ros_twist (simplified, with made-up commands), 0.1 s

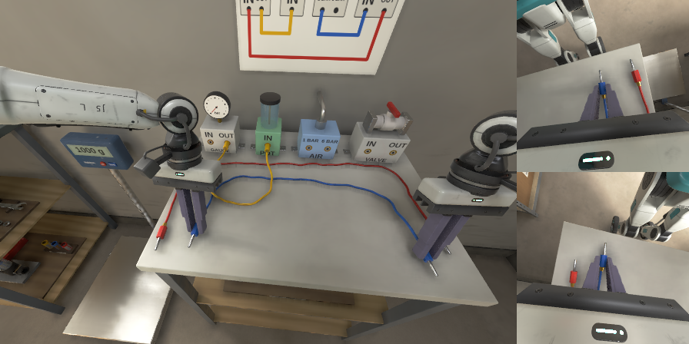R 331 -354 30, -28 4 -96, 2 100 4, 15. L 391 143 28, -29 1 -96, 20 98 -5, 15. Base. Head 0 46. Camera 152 0 454, 70 0 -72, 0 -100 0

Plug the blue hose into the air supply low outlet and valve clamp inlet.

right_twist: {linear: {x: -0.069, y: -0.181, z: 0.053}, angular: {x: 0.32, y: -0.33, z: 1.18}}
right_gripper: {position: 0.000}
left_twist: {linear: {x: -0.064, y: 0.088, z: 0.054}, angular: {x: -0.53, y: -0.25, z: -1.14}}
left_gripper: {position: 0.000}
cmd_vel: {linear: {x: 0.000, y: 0.000}, angular: {z: 0.00}}
head: {pan: 0.00, tilt: 0.00}
